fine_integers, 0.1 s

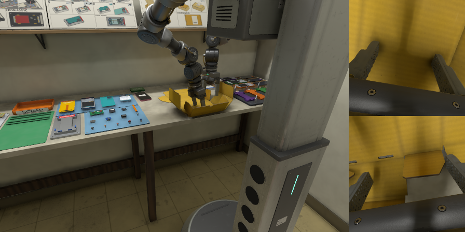R 510 -114 61, -6 0 -100, 100 7 -6, 110. L 429 4 17, 1 -24 -97, -100 -4 0, 80. Base. Camera -470 546 463, 82 -36 -44, -40 -92 1
51003,-11423,6148,-21151,-22623,738,11000,42859,423,1698,21345,-20587,2565,7958,0,0,0

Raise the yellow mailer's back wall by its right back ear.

51243,-11499,5531,-21279,-22366,860,7800,42803,351,1084,21327,-20579,2539,3952,-1,0,0
